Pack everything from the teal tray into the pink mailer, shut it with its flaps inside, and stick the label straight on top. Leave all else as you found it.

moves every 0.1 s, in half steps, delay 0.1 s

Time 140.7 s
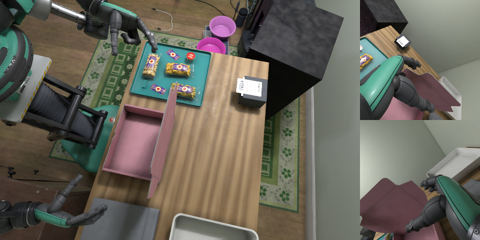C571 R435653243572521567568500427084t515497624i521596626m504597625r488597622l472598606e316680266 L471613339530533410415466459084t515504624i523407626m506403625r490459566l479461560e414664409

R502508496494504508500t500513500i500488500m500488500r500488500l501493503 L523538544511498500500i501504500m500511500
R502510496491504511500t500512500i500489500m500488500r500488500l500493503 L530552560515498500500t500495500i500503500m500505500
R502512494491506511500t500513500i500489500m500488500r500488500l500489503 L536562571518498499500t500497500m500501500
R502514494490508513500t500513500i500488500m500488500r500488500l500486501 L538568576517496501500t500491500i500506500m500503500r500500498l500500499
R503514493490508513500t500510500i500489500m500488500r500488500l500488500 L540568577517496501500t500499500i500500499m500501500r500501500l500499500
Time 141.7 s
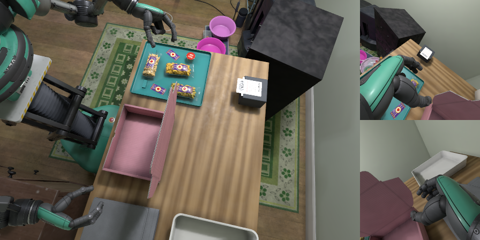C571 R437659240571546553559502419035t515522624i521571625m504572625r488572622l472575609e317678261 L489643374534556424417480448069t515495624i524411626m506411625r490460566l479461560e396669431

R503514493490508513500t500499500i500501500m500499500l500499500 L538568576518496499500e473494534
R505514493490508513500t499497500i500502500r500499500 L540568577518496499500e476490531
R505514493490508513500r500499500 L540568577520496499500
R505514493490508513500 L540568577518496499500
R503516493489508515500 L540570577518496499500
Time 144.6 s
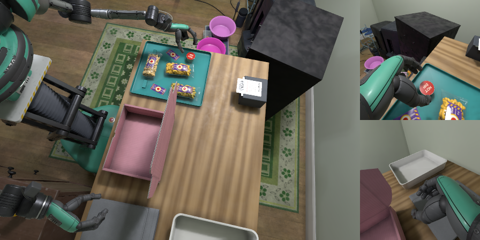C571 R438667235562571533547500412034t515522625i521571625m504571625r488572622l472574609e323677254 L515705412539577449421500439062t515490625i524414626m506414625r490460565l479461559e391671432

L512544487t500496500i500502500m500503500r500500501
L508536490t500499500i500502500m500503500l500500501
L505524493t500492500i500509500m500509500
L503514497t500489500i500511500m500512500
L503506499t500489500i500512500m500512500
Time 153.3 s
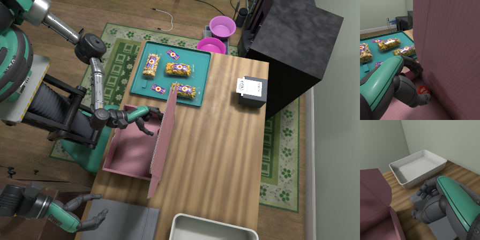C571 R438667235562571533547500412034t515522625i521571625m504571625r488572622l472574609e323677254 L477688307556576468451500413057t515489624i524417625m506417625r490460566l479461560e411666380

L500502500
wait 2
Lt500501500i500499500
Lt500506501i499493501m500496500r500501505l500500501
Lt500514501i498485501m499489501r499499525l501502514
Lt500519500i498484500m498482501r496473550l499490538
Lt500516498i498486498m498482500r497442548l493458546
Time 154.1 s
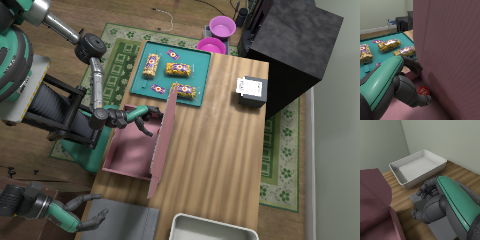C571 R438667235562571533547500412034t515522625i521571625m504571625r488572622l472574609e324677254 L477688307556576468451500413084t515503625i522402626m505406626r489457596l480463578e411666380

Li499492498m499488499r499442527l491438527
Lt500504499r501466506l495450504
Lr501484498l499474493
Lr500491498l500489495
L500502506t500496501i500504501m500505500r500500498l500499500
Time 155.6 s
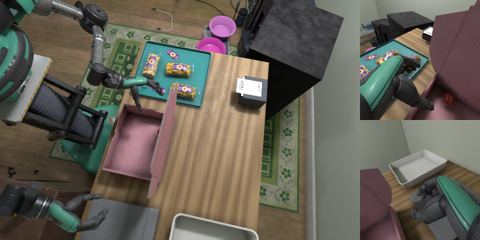C571 R438667235562571533547500412034t515522625i521571625m504571625r488572622l472574609e324677254 L471681337539577449420500439092t515507624i521400625m504400625r488400621l472400604e407663426

L493496538500514500500
L495500522499508502500
L500500511
hold
hold
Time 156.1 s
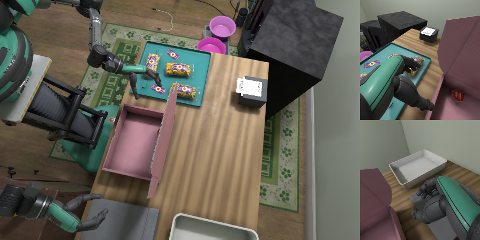C571 R438667235562571533547500412034t515522625i521571625m504571625r488572622l472574609e323677254 L469680343535577447416500445092t515507624i521400625m504400625r488400621l472400604e405659435

hold
Le492514493
L499502497e473538480
L499502497e456556469
L501500498501500498500e448562459
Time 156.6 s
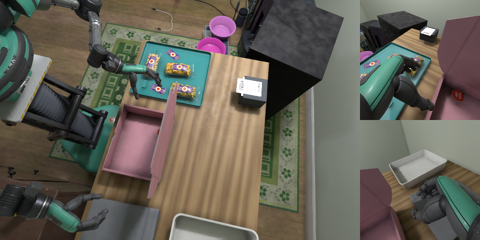C571 R438667235562571533547500412034t515522625i521571625m504571625r488572622l472574609e324677254 L469680343535577447416500445092t515507624i521400625m504400625r488400621l472400604e400666431

Le444562453
L500500500e440560445
Le439556438
Le437550431
L500502500e435544426
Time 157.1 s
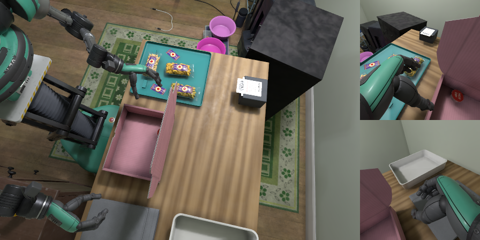C571 R438667235562571533547500412034t515522625i521571625m504571625r488572622l472574609e324677254 L469680343534578447416500445092t515507624i521400625m504400625r488400621l472400604e385680417

Le439536423
Le458522444
L502502501
hold
hold
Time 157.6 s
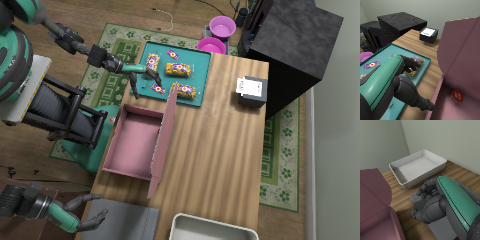C571 R438667235562571533547500412034t515522625i521571625m504571625r488572622l472574609e324677254 L470680343535578447416500445092t515507624i521400625m504400625r488400621l472400604e376685406

hold
hold
L499504508500504500500
L499506523500508500500
L500510543500516500500
L499514560500522500500
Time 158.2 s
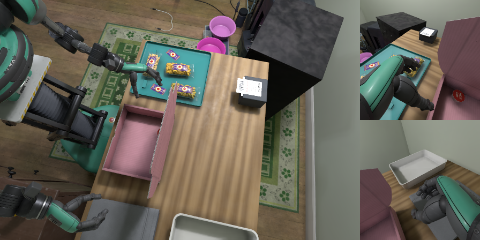C571 R438667235562571533547500412034t515522625i521571625m504571625r488572622l472574609e324677254 L469681347532577445413500450092t515507624i521400625m504400625r488400621l472400604e375684412

L500516580502530501500
L498518594502534501500
L497520602502538501500
L497520602500540500500
L499520603499540502500
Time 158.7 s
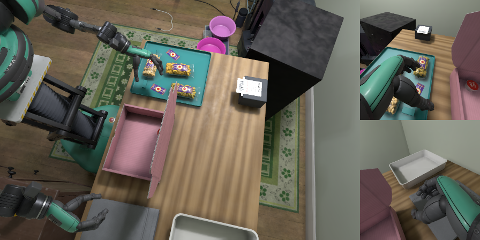C571 R438667235562571533547500412034t515522625i521571625m504571625r488572622l472574609e324677254 L468685370514578439402501478092t515507624i521400625m504400625r488400621l472400604e368673438

L500520601499538502500
L500520601501538503500
L499518597502536501500e498446547
L499516586500532500500
L500514569500528500500
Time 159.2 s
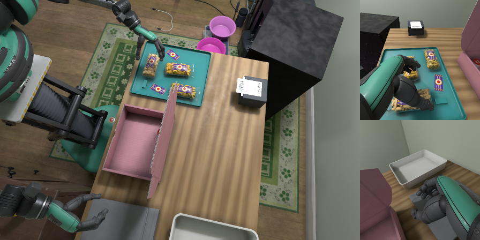C571 R438667235562571533547500412034t515522625i521571625m504571625r488572622l472574609e324677254 L468689393496579439400500508092t515507624i521400625m504400625r488400621l472400604e366658454

L499510549500520500500
R500502500 L500506532500514500500
L498506514
hold
hold
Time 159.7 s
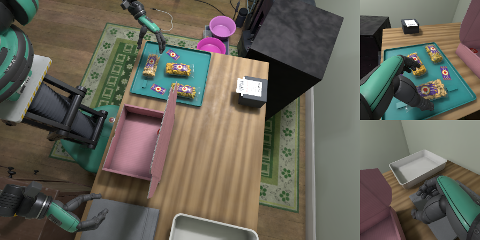C571 R438667235562571533547500412034t515522625i521571625m504571625r488572622l472574609e324677254 L467690402488578439402501521092t515507624i521400625m504400625r488400621l472400604e367657455

hold
L500516496t500498500i500502500m500502500r500502500l500498499
L499532493502498501500t500495501m500501500l500502501
L497554486t500498500m500502500l500499499
L497568481502496501500t500496501i500502500r500503500l500503501
L496570479t500499500m500502500l500498499
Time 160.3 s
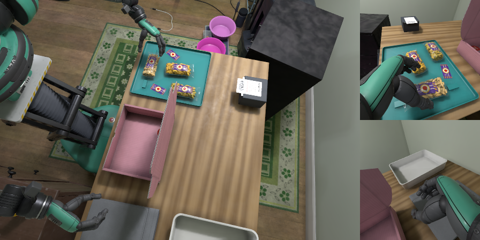C571 R438667235562571533547500412034t515522625i521571625m504571625r488572622l472574609e324677254 L467698400488579440402500520087t515504625i521402625m504402625r488401621l472400604e367660452

L497560481t500498500m500501500l500502502
L498546484t500494501i500503501m500502500l501503502
L498536488t499498500i500503500m500504500r499503501l501506503
L499522493t499493500i500508500m500509500r499508501l501508503
L498514495t500493499i500509499m500512500r500513500l500511503
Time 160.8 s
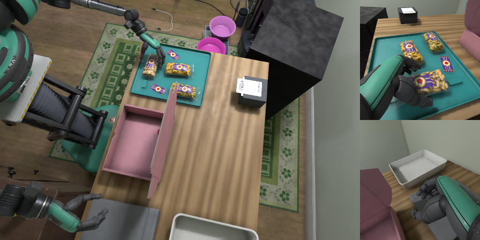C571 R438667235562571533547500412034t515522625i521571625m504571625r488572622l472574609e324677254 L466710396488579440402500519075t515498625i521408626m504407625r487407622l473406607e367664449

Lt500492499i500510500m500512500r500511500l500510502
Lt500492500i500511500m499512500r500511500l500511501
Lt500490500i500512500m499512500r500511500l500511500
Lt500490500i500506500m500505500r500505500l500504500
Lt500491500i500506500m500505500r500505500l500504500
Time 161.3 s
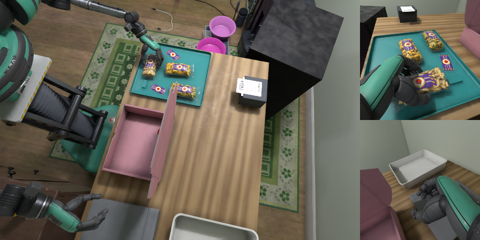C571 R438667235562571533547500412034t515522625i521571625m504571625r488572622l472574609e324677254 L466711396488579440402500519046t515485625i521424626m504425626r487424622l473423609e367664449

Lt500498499m500502499r500507500l500506500
Lt500495499i500507499m500505499r500508500l500508500
Lt500494499i500507499m500505499r500507500l500507500
Li500505499
Lt500494499i500504499m500503500r500503500l500503500
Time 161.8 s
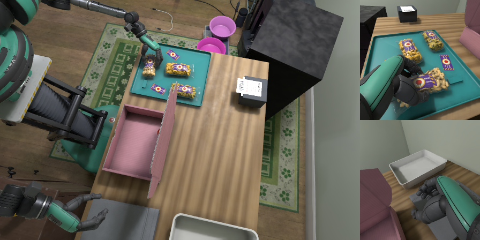C571 R438667235562571533547500412034t515522625i521571625m504571625r488572622l472574609e324677254 L466711396488579440402500519037t515481624i521430625m504430625r487432622l472430610e367664449

Lt500494499m500503500r500503500l500503500
Lt500496500i500503500
Lt500498500i500502500r500503499l500502500
Ll500502500
Li500502500r500503500l500503500
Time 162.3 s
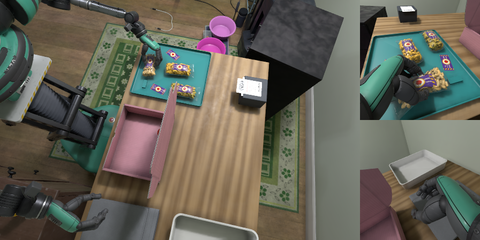C571 R438667235562571533547500412034t515522625i521571625m504571625r488572622l472574609e324677254 L466711396488579440402500519033t516480624i521431625m504433625r487436622l472434610e367664449

L500498500t499498500
L500492500
L500480500
L500466500
L500448496
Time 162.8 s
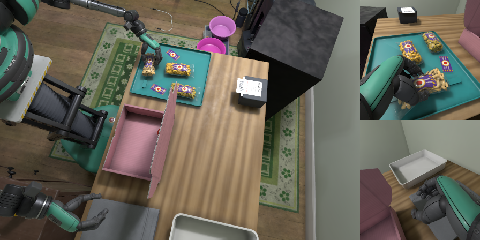C571 R438667235562571533547500412034t515522625i521571625m504571625r488572622l472574609e324677254 L466705396489579440402500518034t515481625i521432625m504433625r487437622l472436610e367663450

L498434488t500498500
L496430483m500501501
L495430481
L496442483r500501499
L498460488t500497500i500502500m500501500r500502499l501501500
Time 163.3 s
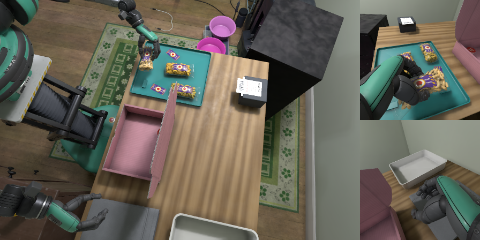C571 R438667235562571533547500412034t515522625i521571625m504571625r488572622l472574609e324677254 L465689392489579440402500519034t515482625i521432625m504433626r487438622l472436610e367658454

L499480493
L500492496l500502500
Lt500496500i500502500m500501500
hold
Li500503500m500502500r500502500
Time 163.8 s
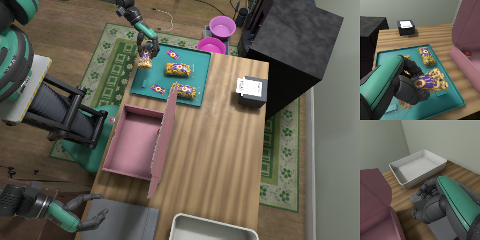C571 R438667235562571533547500412034t515522625i521571625m504571625r488572622l472574609e324677254 L465687391488579440402500519033t515481625i521432626m504434626r487438621l472437610e368657454

Lt500495499l500502499
Li500503499r501503500
Li500503499m500502499
hold
Lm500501500r500501500
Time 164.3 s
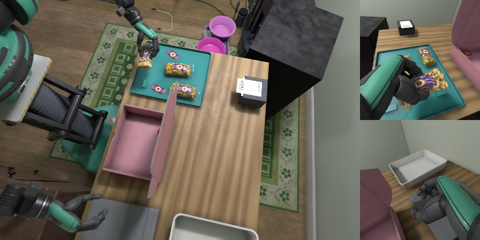C571 R438667235562571533547500412034t515522625i521571625m504571625r488572622l472574609e324677254 L465687391488579440402500519030t516480625i521434626m504436625r488441622l472439609e368657454

hold
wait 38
L501500487
L502500473
L504498448497502501500
L504498426497504501500
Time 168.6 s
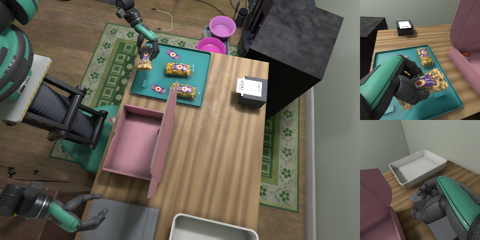C571 R438667235562571533547500412034t515522625i521571625m504571625r488572622l472574609e324677254 L466687384487578439402499520029t516479625i521434626m504436625r488441622l472439609e370658454

L507496403498506499500
L508496391498506499500
L508496385497504501500
L509496383497504501500
L507496382498506499500
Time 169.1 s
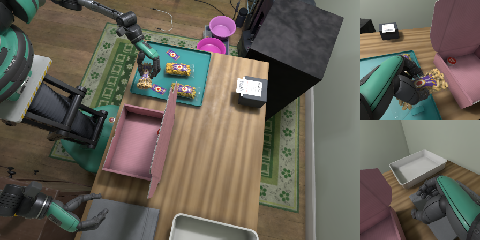C571 R438667235562571533547500412034t515522625i521571625m504571625r488572622l472574609e324677254 L468685356484578439403499524029t516479625i521434626m504436625r488441622l472439609e384665444

L505498381498506499500
L503500382496504498500
L502502384496504500500
L499504385497506501500
L498504384498506499500
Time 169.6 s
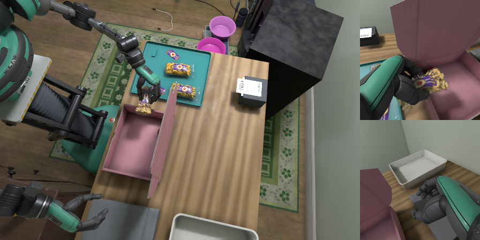C571 R438667235562571533547500412034t515522625i521571625m504571625r488572622l472574609e324677254 L468685329480576438404499529029t516479625i521434626m504436625r488441622l472439609e396673424

L498504383498504499500
L498504383498504499500
L498506384498504499500
L499510387496506498500
L499522398e528488432
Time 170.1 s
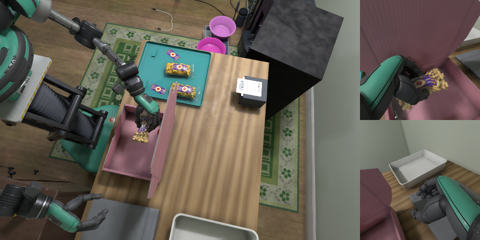C571 R438667235562571533547500412034t515522625i521571625m504571625r488572622l472574609e324677254 L467687296477575438406500534029t516479625i521434626m504436625r488441622l472439609e403674401

L501538414497504501500e537476457
L503560439e531476476
L505576461497502501500e511490479
L503582482e494504482
L500576494e488508487
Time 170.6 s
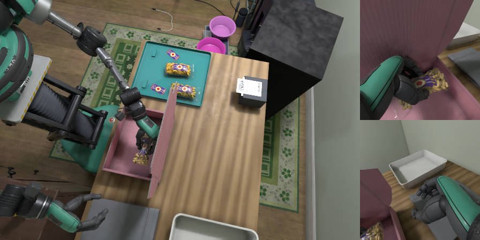C571 R438667235562571533547500412034t515522625i521571625m504571625r488572622l472574609e324677254 L468701283475574438407499537029t516479625i521434626m504436625r488441622l472439609e408671393

L500562500e490508494
L500544500
L501526503t499500500i500497500m500495500r500495500l500495501
L501514503t499506500i500489500m500487500r500486500l500487501
Lt499510500i500484500m500484500r500481500l500479501
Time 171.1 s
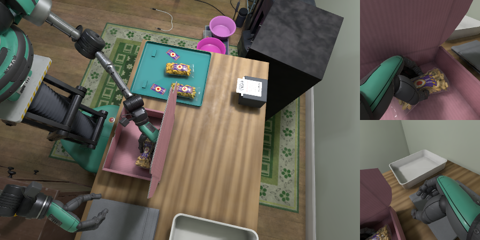C571 R438667235562571533547500412034t515522625i521571625m504571625r488572622l472574609e324677254 L468711283475574437407500536041t515483625i521427626m504428626r488431622l472429610e406672391

Lt500509500i500487500m500486500l500485500
Lr500488499l501489499
hold
hold
Lr500499500
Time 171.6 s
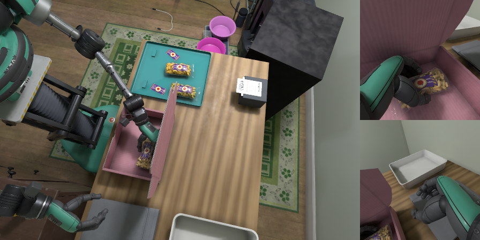C571 R438667235562571533547500412034t515522625i521571625m504571625r488572622l472574609e324677254 L468711283475574437407500536058t515490625i521417626m504417625r487416621l473415609e406672391

hold
hold
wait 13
L500500500
L501494503
L502486505
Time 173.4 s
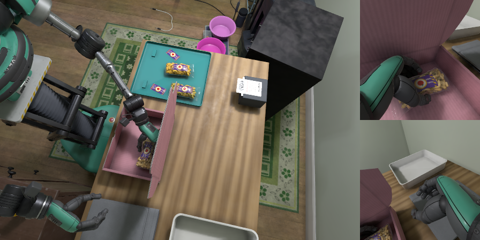C571 R438667235562571533547500412034t515522625i521571625m504571625r488572622l472574609e324677254 L468710283475574437407499536059t515490625i521417626m504417625r487416621l473414609e406672391

L504472512
L502456516
L495440522
L488430525500498500500
L483430536500490500500
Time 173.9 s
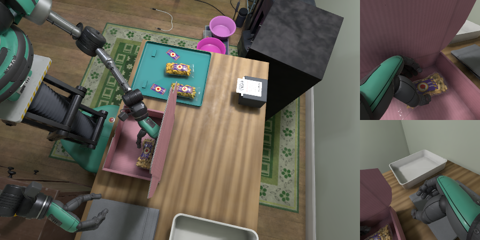C571 R438667235562571533547500412034t515522625i521571625m504571625r488572622l472574609e324677254 L468699287476574437407500536059t515490625i521417626m504417625r487416621l473414609e407672397

L483440547500482500500t500503500i500497500m500497500r500497500l500497500
L486458566500470500500t500508500i500491500m500491500r500491500l500495499
L493472579500460500500t500513500i500486500m500486500r500487500l500491497
L500484591499452502500t500513500i500487500m500487500r500488500l500491497e450522549
L504492597499448502500r500492500l499492497
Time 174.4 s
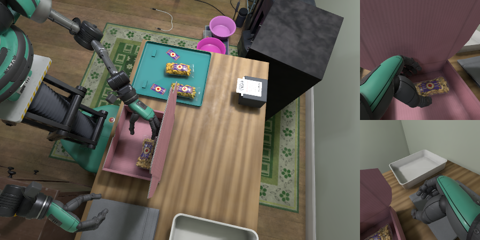C571 R438667235562571533547500412034t515522625i521571625m504571625r488572622l472574609e324677254 L466687303492574433401500512081t515501625i521405626m504406626r487405622l473409608e398676408

L505496599500446500500l499493497
L505496599500446500500
L505496599500446500500
L507498598502446501500e456510517
L510500597502446501500
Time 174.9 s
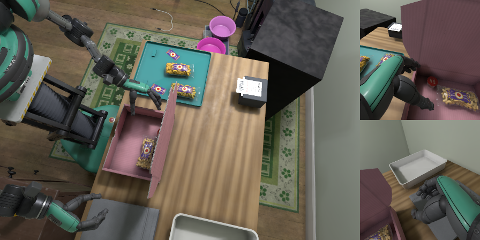C571 R438667235562571533547500412034t515522625i521571625m504571625r488572622l472574609e324677254 L468685328523574437406500466091t515506625i521400626m504401626r487400622l472400605e384681415

L515502595500446500500
L522508593500446500500
L528512589502446501500e487508488
L533514589502446501500e498506484
L540516588500446500500e505504478
